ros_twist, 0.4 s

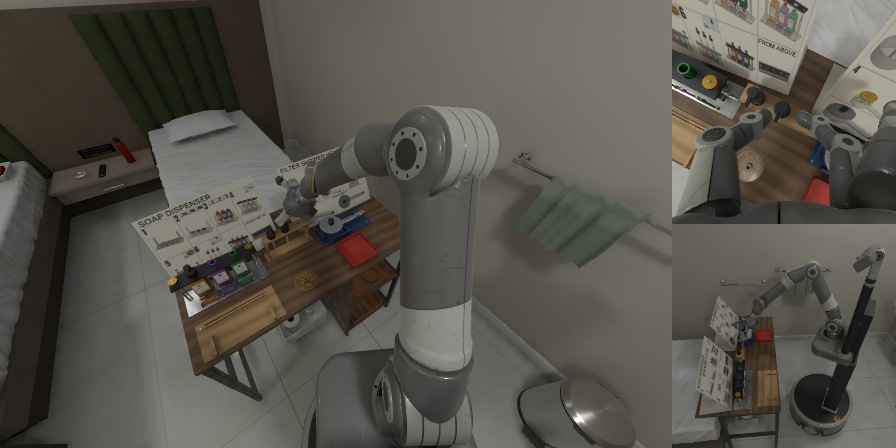R 643 279 205, 33 46 -82, 81 -59 0, 31, tips 0 -28 176, 30 125 157, 0 26 178, -30 125 157. Base. Camera 20 149 823, 67 -6 -74, -8 -100 0

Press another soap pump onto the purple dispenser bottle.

twist: {linear: {x: 0.004, y: 0.003, z: -0.012}, angular: {x: 0.00, y: 0.00, z: 0.00}}
gripper: {position: 0.031}
thumb: {thumb_x: 0.000, thumb_y: 0.000, thumb_z: 0.000}
index: {index_x: 0.000, index_y: 0.000, index_z: 0.000}
middle: {middle_x: 0.000, middle_y: 0.000, middle_z: 0.000}
ring: {ring_x: 0.000, ring_y: 0.000, ring_z: 0.000}
cmd_vel: {linear: {x: 0.000, y: 0.000}, angular: {z: 0.000}}
